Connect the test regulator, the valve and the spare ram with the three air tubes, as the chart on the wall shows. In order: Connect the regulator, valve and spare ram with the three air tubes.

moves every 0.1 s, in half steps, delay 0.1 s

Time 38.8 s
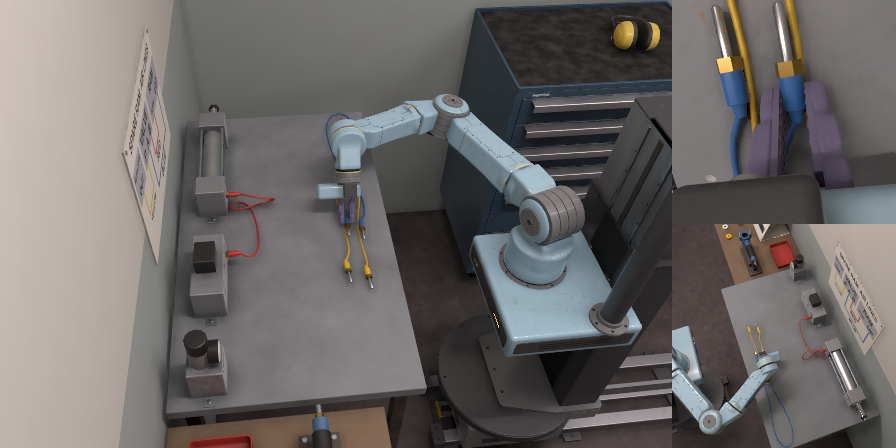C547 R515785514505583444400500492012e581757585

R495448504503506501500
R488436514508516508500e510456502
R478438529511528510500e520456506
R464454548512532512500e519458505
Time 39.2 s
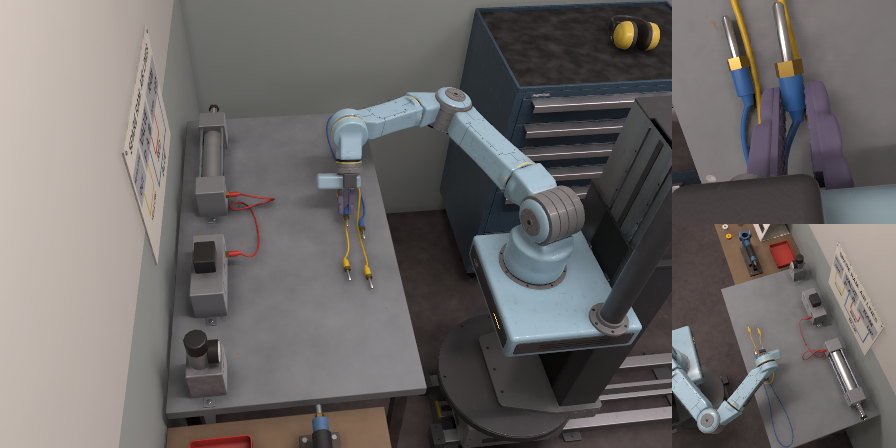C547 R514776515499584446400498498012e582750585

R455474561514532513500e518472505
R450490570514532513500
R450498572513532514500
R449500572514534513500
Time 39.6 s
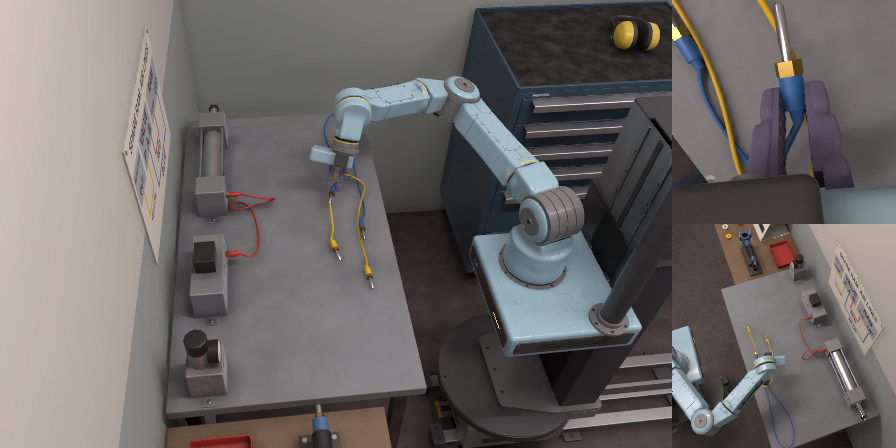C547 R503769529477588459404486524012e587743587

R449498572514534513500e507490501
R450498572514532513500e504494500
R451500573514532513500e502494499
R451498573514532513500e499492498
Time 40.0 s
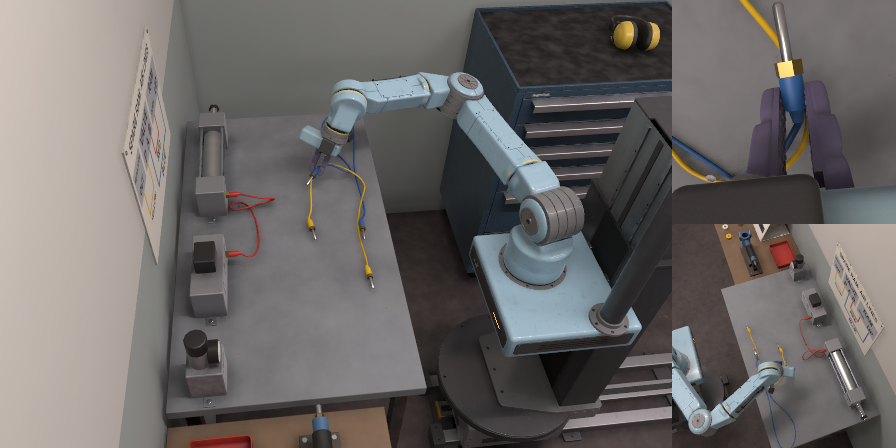C547 R493769543462588473413475542012e588741587

R451498573515532515500e494494496
R451498573514534513500e493492494
R451498573514534513500e488494492
R452496571514532513500e481500491
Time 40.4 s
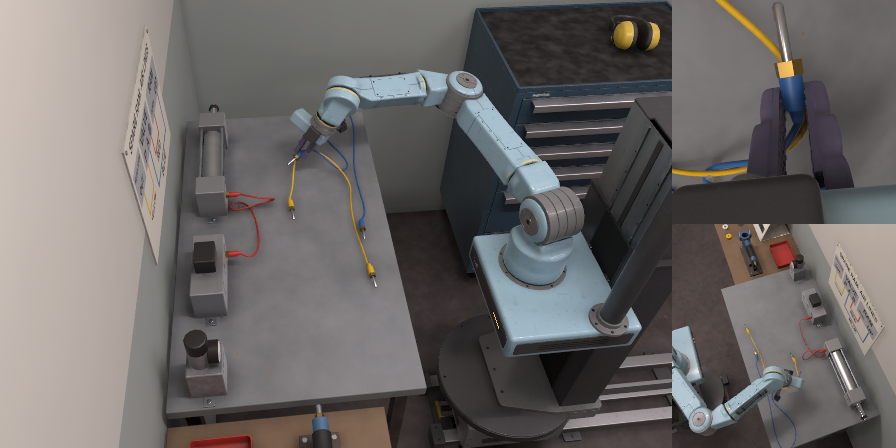C547 R481768561447585496431460560012e586739585

R452498571514532513500
R452498571514532513500
R453496573514532513500
R455496572514532513500e471502482
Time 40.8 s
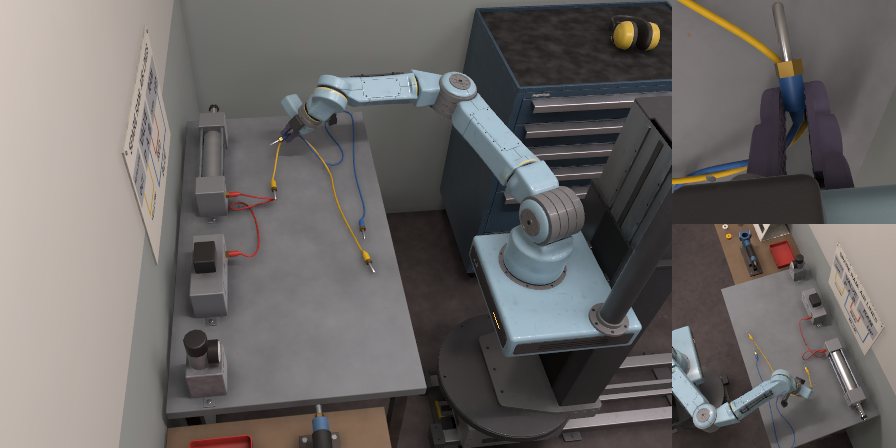C547 R471767577441579518451448570012e580739583

R453498573515534515500e463510479
R451500569514532513500e458512474
R450504565514532513500e449510468
R448512551514530512500
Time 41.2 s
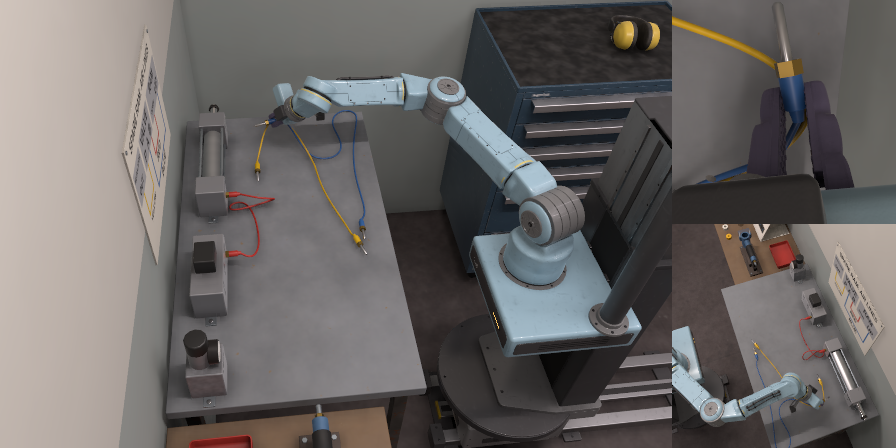C547 R462767591440571538472438573012e574740579

R449520533511526510500e442508456
R457522516508516508500
R469518505
R483514501
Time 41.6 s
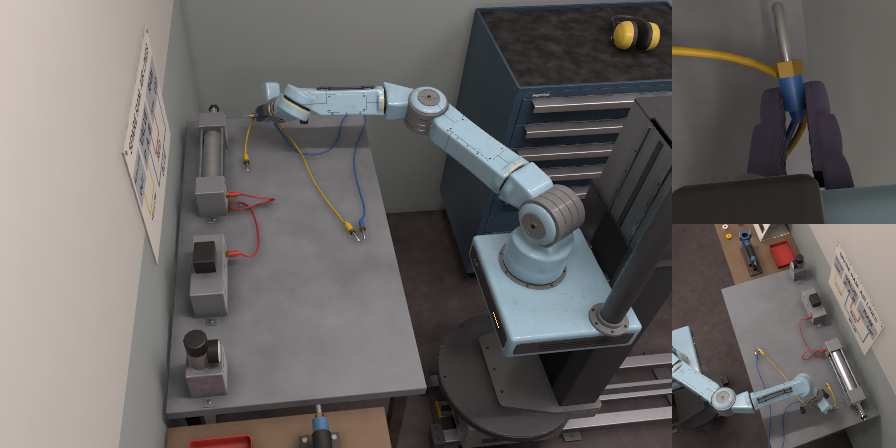C547 R451770600443563554491431571012e561743569

R493504499
hold
hold
hold
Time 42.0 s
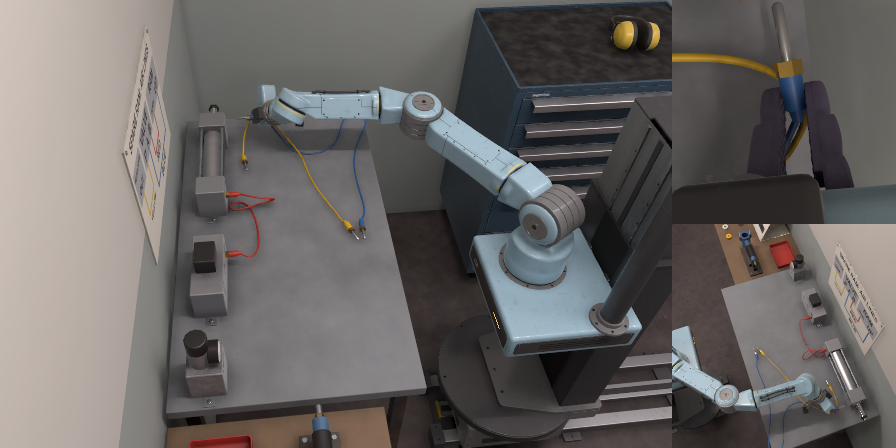C547 R449771599443562554491430571012e560744568

hold
R495506489
R489514481502502499500
R486520473
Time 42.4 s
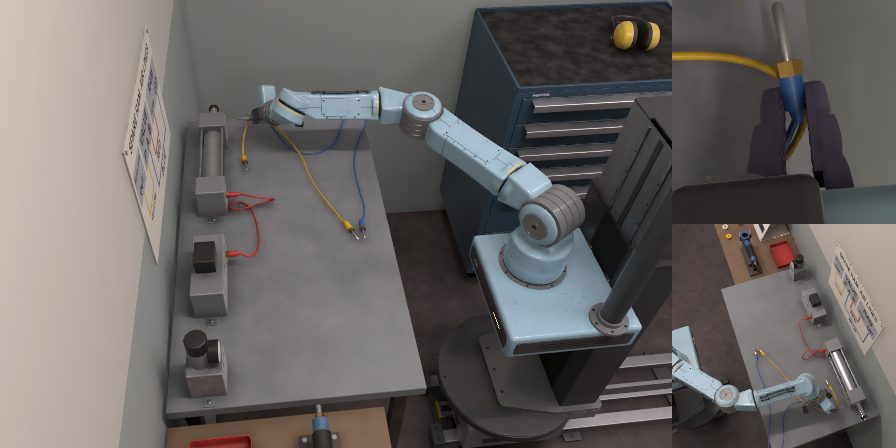C547 R449772599443562554491430571012e560744568

R487520475e482496484
R486514482e486492482
R484506487e484500483
R487504495
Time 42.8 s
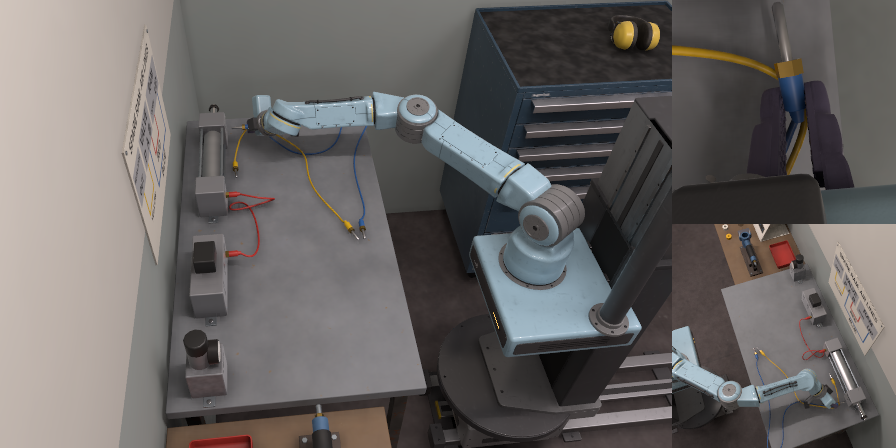C547 R445776593444562555491430571012e555744564

R488502497
R488500498
R488500498
R488500498
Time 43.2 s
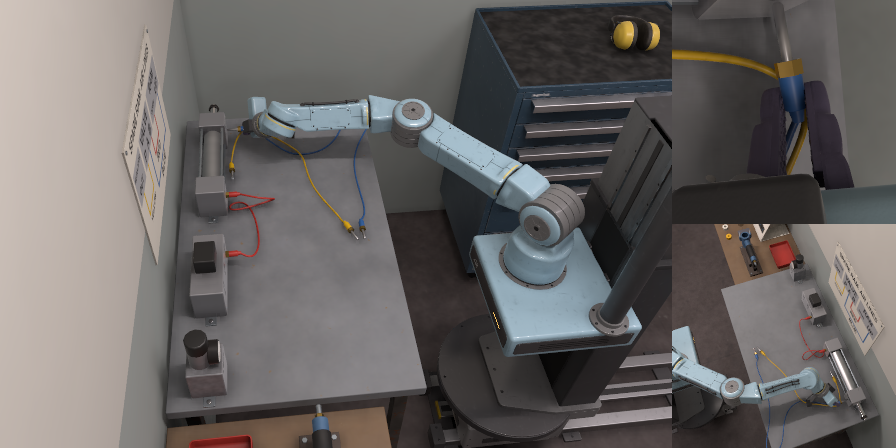C547 R443776593444562555492430571012e553745561

R487500499
R491500500
hold
hold
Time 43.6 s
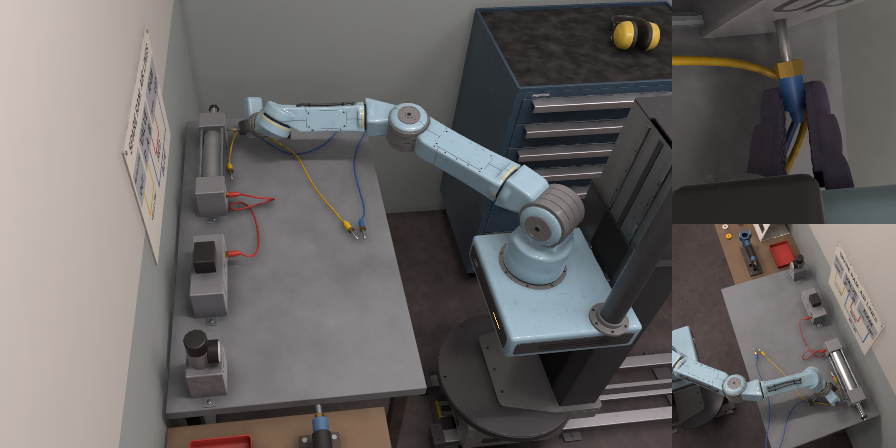C547 R440776592444562555491430571012e551745559

R491500500
R480500498
R472500497
R471500497
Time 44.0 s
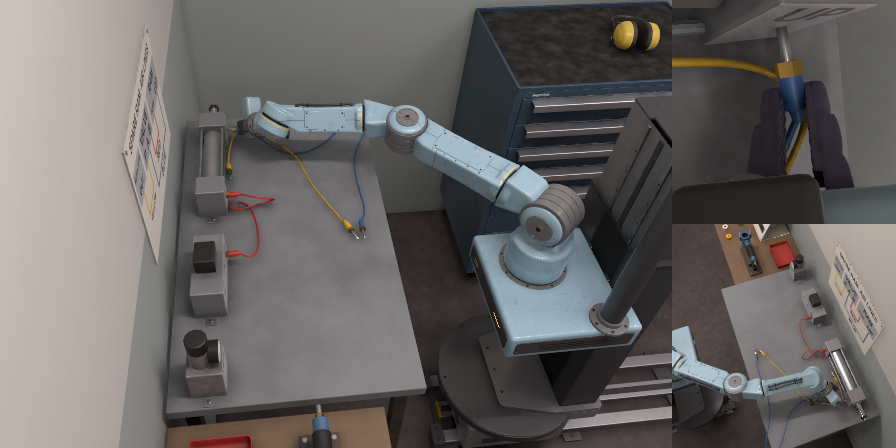C547 R438776592445563555491430571012e547747554

R469498498
R466498497
R475500498503498503500
hold
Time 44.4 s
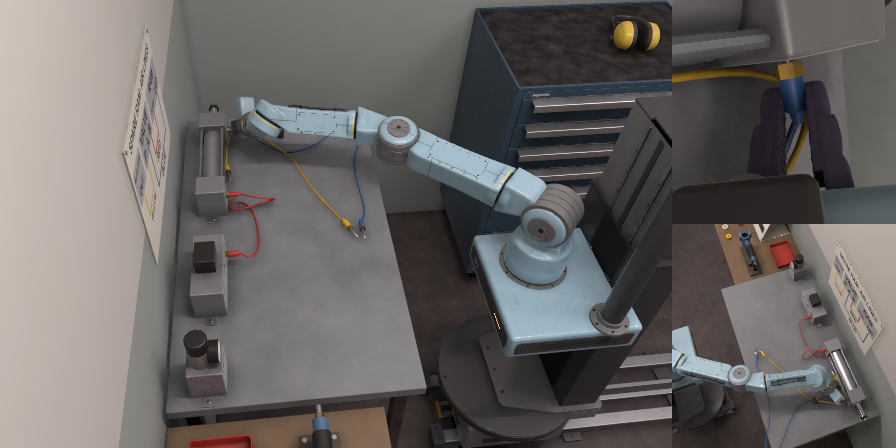C547 R435776592446564554491431572012e543748547

hold
hold
R494498501
R501498502
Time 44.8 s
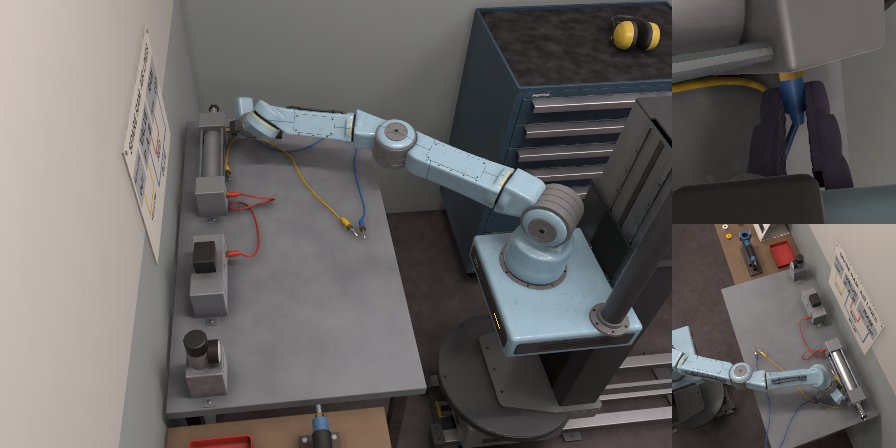C547 R435776592446564555492431572012e542749546

R503498501
R502498499
hold
hold
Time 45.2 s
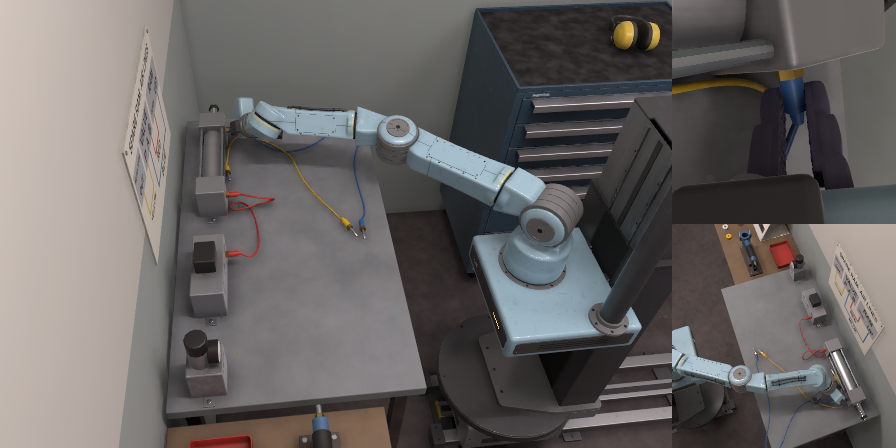C547 R435776592445563555491430571012e544748549

R500498500500498500510
R499498498500498500509
hold
hold
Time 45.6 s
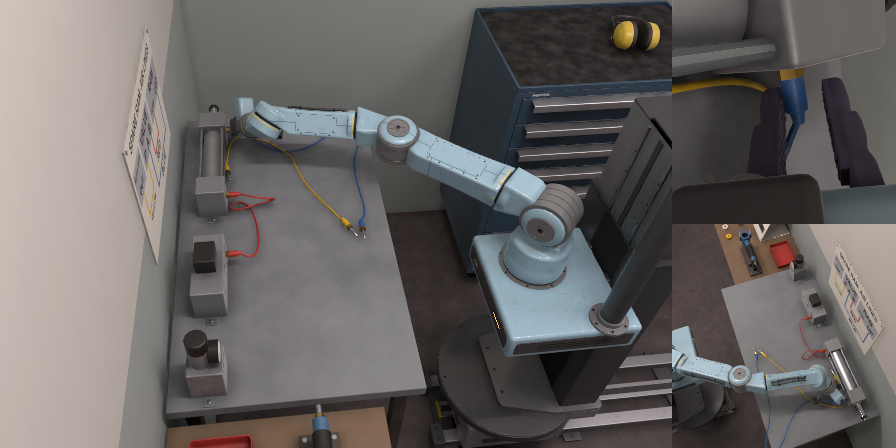C547 R435776592444563555491430571021e544748549

hold
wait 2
R510482489
R522466475500498500500
R530460469498488494500e540462548
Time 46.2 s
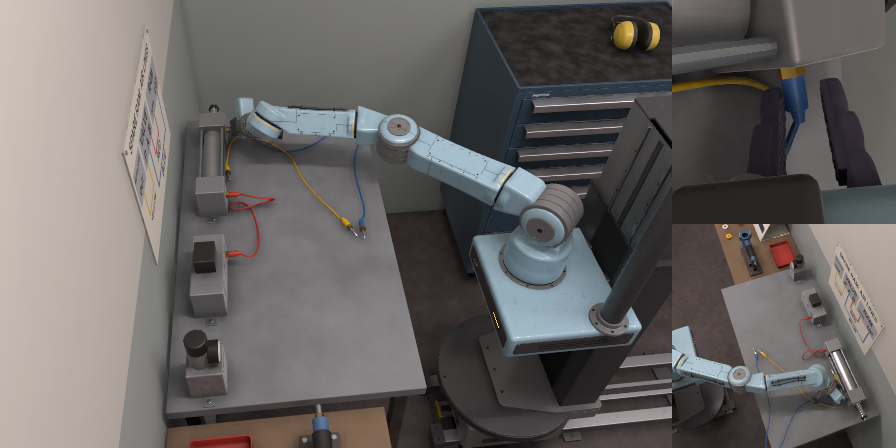C547 R435775591444563554491430571021e545746551

R531470465495474489500e543468549
R532480462492466486500e545476548
R536486458491464484500e543480544
R536496458491466484500
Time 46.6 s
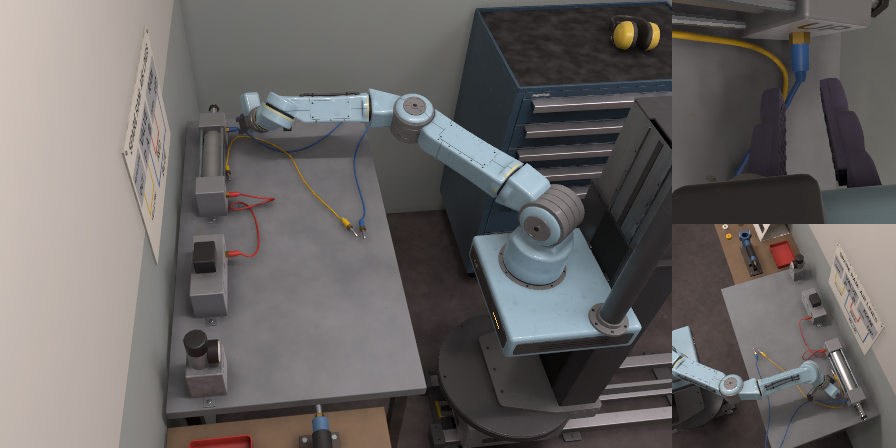C547 R442768583441568544475433570021e554739561

R537502460492466486500
R539504459491464484500
R542504460493464483500
R539504459493466483500
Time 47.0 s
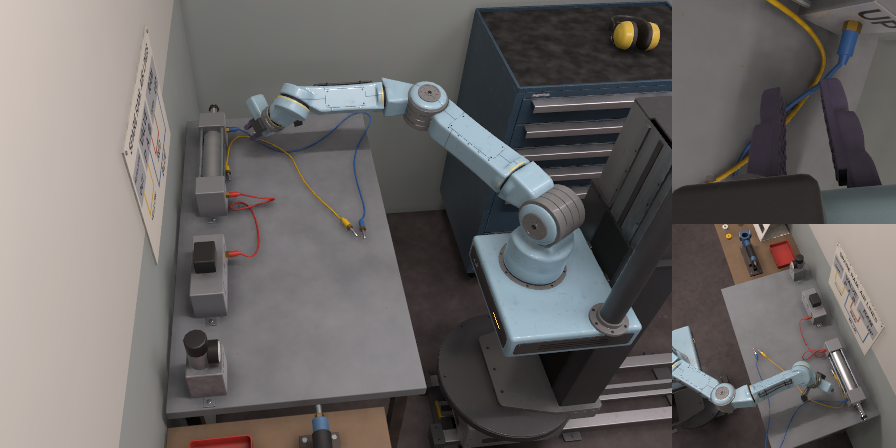C547 R451768574440576524450441564021e563736569

R539504459491466484500e526500519
R541506458491464484500e521506519
R542506460492464486500e521502517
R542504460492464486500e514502513
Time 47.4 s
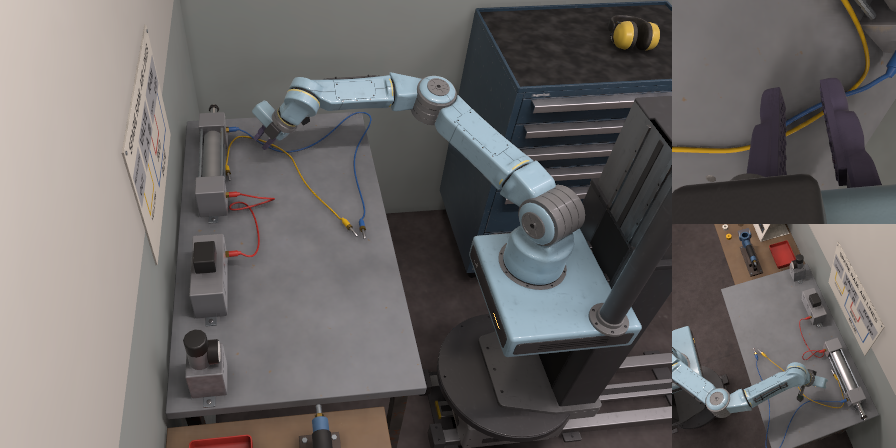C547 R461769565447585503427452548021e569735574

R542504460493466483500
R542504460493466483500
R542504460491464484500
R544504461491464484500
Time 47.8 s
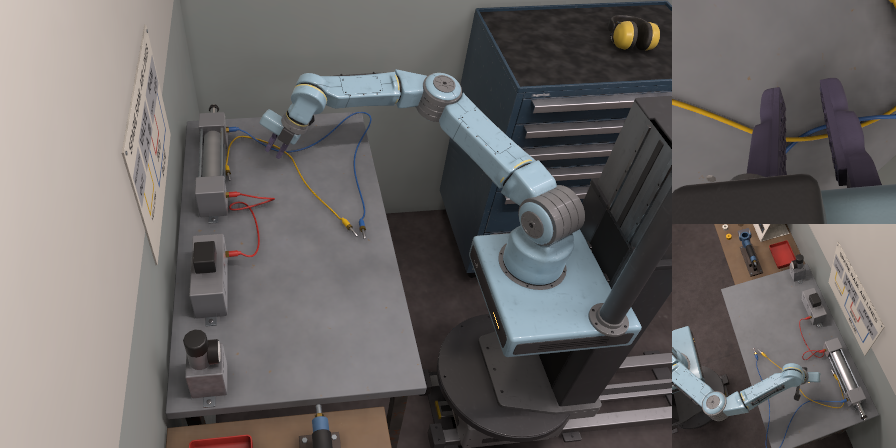C547 R468769557456589489413462532021e571734576

R542504462493466483500
R544502461493466483500e503500501
R542502462492466486500
R543502464492466486500
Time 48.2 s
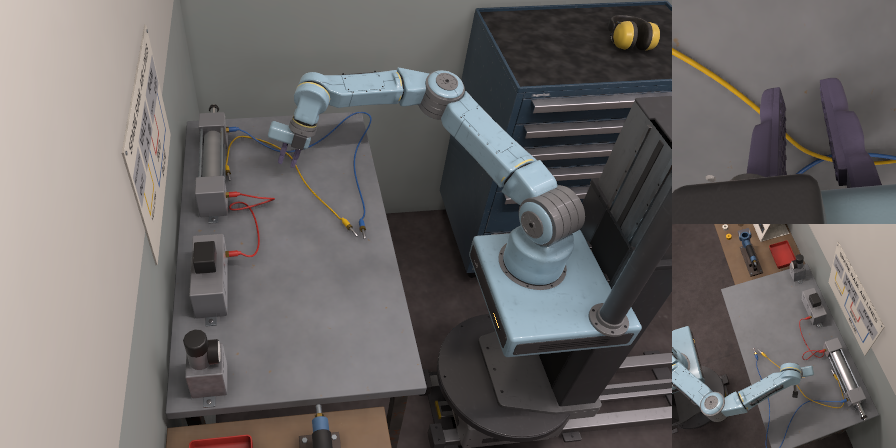C547 R479770548474593473403475507021e573733576

R544502461493466483500
R544502461493464483500
R543502464494466485500
R543502464494466485500e493496494
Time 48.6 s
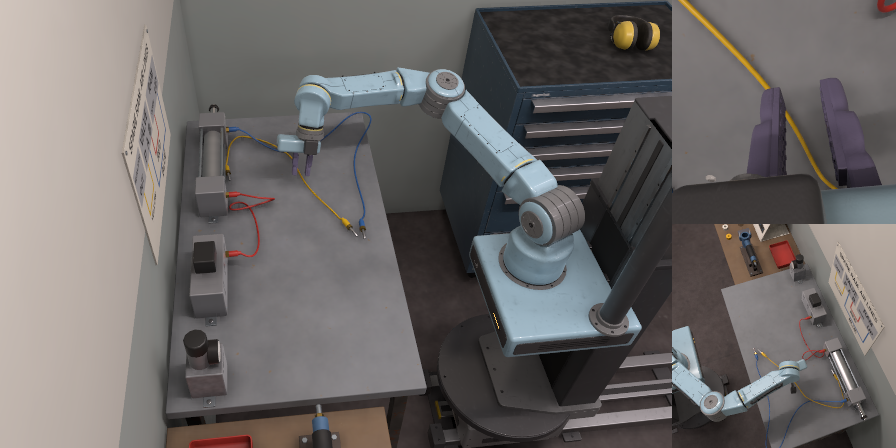C547 R488770540491593464402484485021e572732576

R543502464493466483500e492498492
R543502464493464483500e489496490
R544500466494466485500
R544500466494466485500
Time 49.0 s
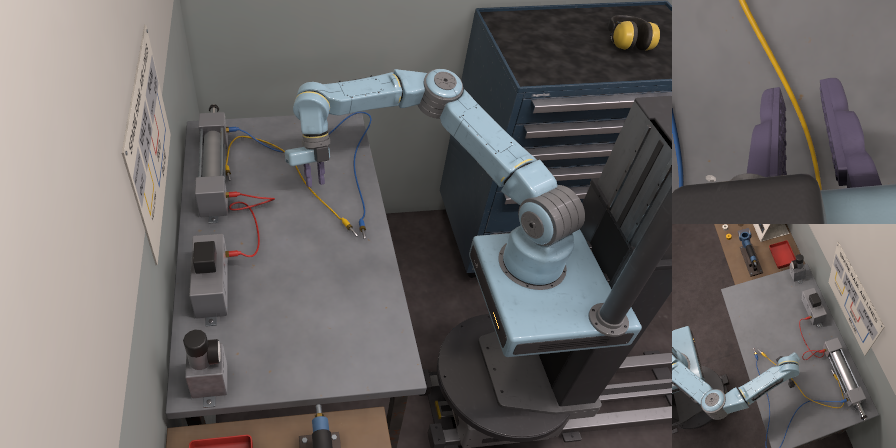C547 R497771533511591460408494461021e571731574

R539500470494470485500
R523500482496482491500
R508500494498492496500
hold
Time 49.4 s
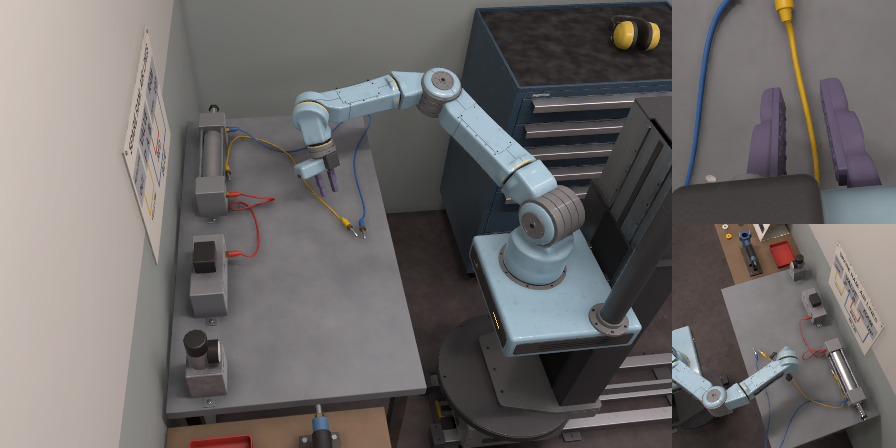C547 R505771527528588460418500442021e569728572

R500500500
R503502497500502500500
R512512482503504503500
R524526466507504506500
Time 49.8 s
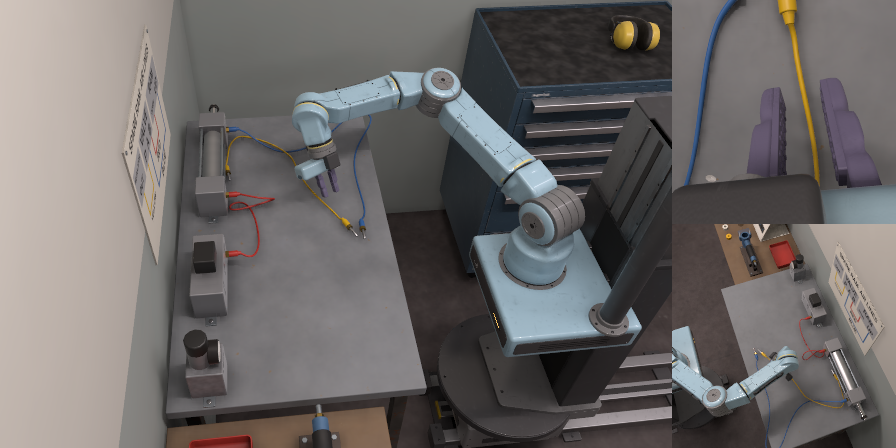C547 R506771526528587460419500442021e569728572

R534534457509506507500e516526521
R532538458509506507500
R524538466
R519536474
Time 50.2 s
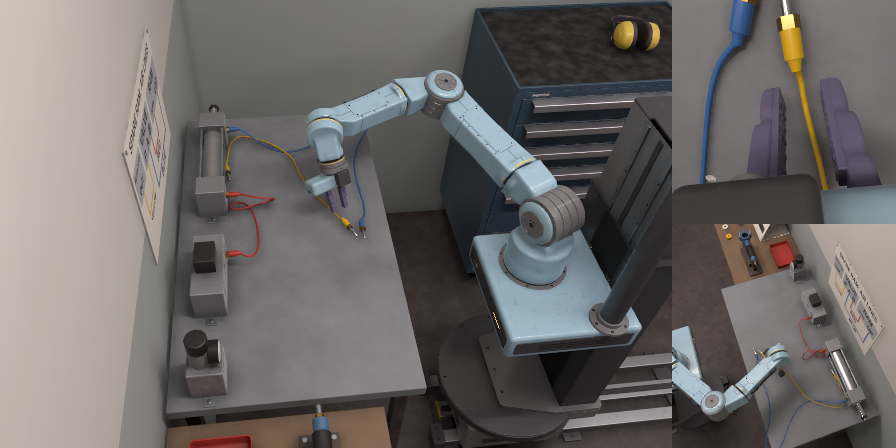C547 R512778518523591465416500445021e572733576

R510526487
R505518491
R503510497
R502506499
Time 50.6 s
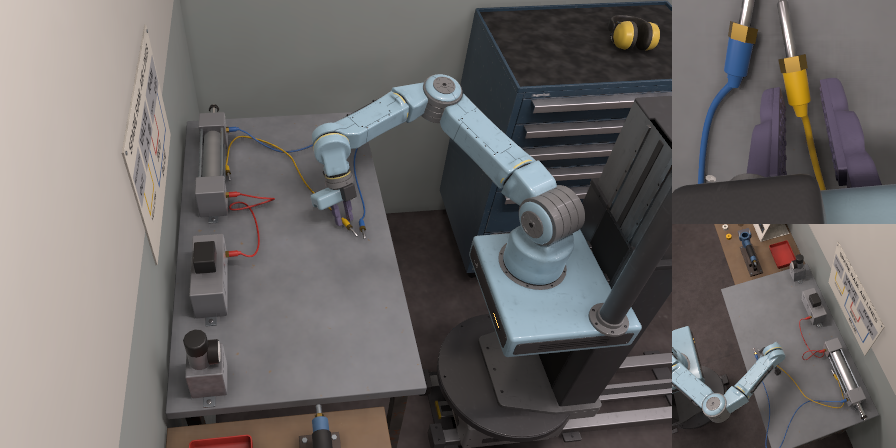C547 R514784514523591466416500445021e572736577

hold
hold
R500500500500500500478
hold
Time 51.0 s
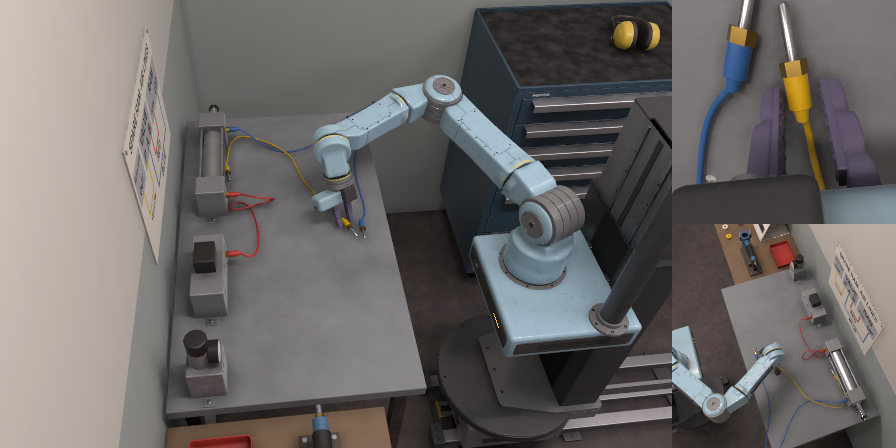C547 R515785514523591466416500445021e572737577

hold
hold
hold
hold
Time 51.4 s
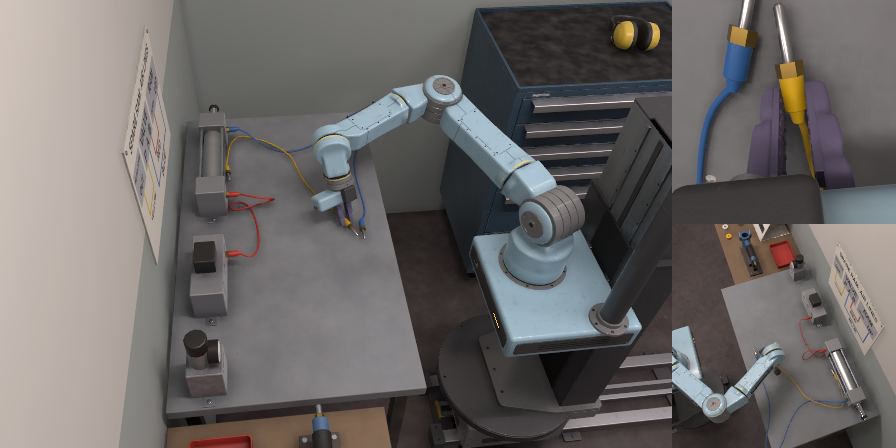C547 R515785514523591466416500445012e572737577

hold
hold
R500476500
R500452500500502500500e505474496
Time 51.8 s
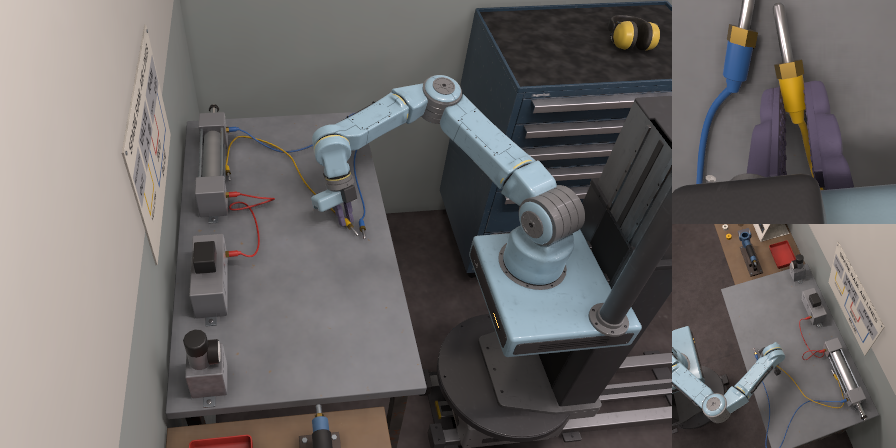C547 R515785514523591466416500445012e572737577

R499444498500514500500e511474500
R498452496498526501500e516484506
R500458496498532501500e520490511
R502458495498536501500e523492512
